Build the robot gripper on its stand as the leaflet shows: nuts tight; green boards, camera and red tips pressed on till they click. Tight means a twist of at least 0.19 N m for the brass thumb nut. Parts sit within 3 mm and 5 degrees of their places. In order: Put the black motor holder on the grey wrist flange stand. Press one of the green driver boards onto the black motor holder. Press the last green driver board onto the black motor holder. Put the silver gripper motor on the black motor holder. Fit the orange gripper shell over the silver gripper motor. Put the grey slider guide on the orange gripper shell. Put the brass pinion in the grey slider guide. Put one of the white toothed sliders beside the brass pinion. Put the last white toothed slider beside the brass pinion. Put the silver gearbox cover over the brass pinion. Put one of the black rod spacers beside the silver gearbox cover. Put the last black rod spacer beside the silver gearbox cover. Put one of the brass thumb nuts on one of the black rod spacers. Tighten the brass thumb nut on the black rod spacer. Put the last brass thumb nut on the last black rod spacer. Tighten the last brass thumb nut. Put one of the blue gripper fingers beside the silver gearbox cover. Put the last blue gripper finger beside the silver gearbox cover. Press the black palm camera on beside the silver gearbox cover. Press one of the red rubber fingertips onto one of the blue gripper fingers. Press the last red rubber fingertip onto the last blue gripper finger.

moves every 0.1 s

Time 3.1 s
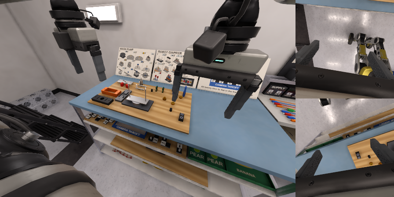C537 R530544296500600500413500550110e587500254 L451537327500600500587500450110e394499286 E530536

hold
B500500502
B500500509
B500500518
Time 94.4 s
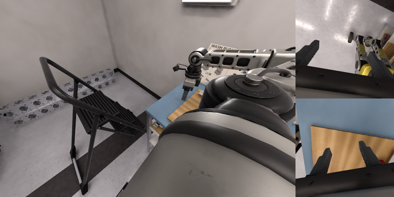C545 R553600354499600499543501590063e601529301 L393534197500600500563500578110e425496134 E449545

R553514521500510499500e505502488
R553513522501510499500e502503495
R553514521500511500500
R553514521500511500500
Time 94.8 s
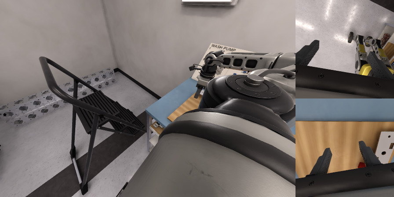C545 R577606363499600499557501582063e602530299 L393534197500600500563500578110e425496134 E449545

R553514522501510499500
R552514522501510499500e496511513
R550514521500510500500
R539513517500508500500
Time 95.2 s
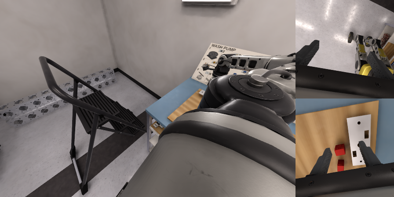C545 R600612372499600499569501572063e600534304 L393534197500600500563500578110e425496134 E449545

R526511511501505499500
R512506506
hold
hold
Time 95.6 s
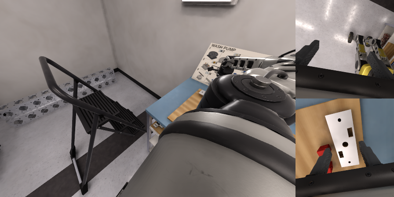C545 R607615375500600500572500569063e598536308 L393534197500600500563500578110e425496134 E449545

hold
R501511499500501500500
R502520498500502500500
R501517499
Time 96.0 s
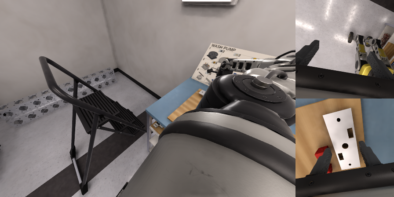C545 R608619375500600500573500568063e597537309 L393534197500600500563500578110e425496134 E449545

R501509500
R500505500
R500504500
R500503500
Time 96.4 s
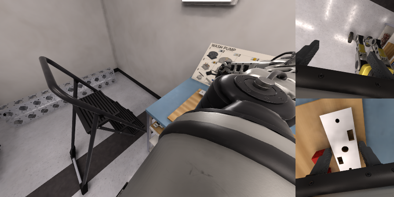C545 R608622375500600500574500568063e597538310 L393534197500600500563500578110e425496134 E449545

hold
hold
R500500500500500500460
R500500500500500500460
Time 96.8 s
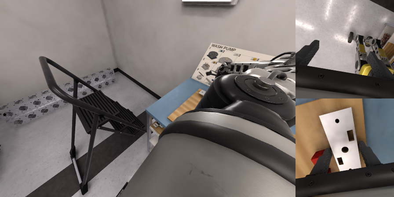C545 R608623375500600500574500568055e597538310 L393534197500600500563500578110e425496134 E449545

R500500500500500500460
R500500500500500500490
R500500500500500500490
R500500500500500500490
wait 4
R500489500e503500496
R500476500
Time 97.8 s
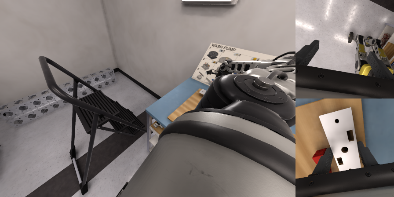C545 R608619375500600500573500568056e597537309 L393533197500600500563500578110e425495134 E449545

R500462499
R500453499
R500458500
R500471500
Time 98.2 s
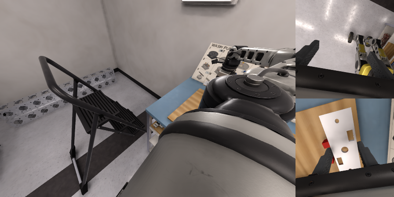C545 R608601375500600500573500568056e599531305 L393533197500600500563500578110e425495135 E449545

R500486500
hold
hold
hold
B499500498
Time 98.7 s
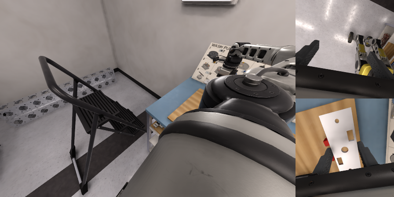C545 R608599375500600500574500568056e600530304 L393533197500600500563500578110e425495135 E449545

B499500491
B500500481
B500500471
R501499500 B500500462
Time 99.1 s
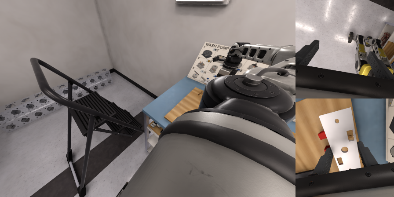C545 R608599375500600500574500568056e600530304 L393533197500600500563500578110e425495135 E449545

R501499499 L500500501 B500500453
R501500499e501503498 B500500445
Re501505500 B500500438
R501500500 B500500433
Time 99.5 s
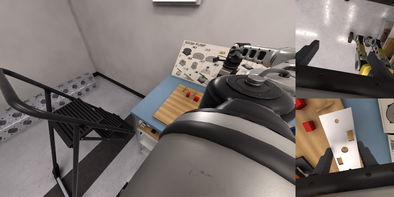C545 R608600374500600500574500568056e600532304 L393534197500600500563500578110e425495135 E449545

R501500499 B500500428
B500500424
B500500421
B500500420
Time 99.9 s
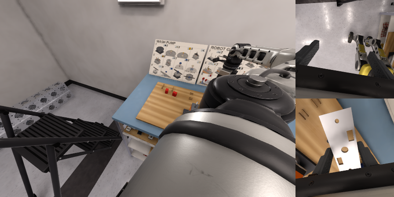C545 R608600374500600500574500568056e600532304 L393534197500600500563500578110e425496135 E449545

B500500421
B500500423
B500500425
B500500428
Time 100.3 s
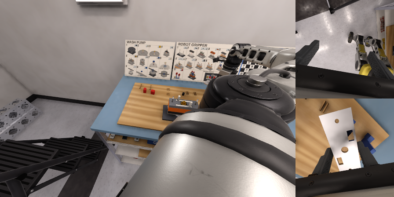C545 R608600374500600500574500568056e600532304 L393534197500600500563500578110e425496135 E449545

B500500434
B500500440
B500500447
R499499500 B500500455
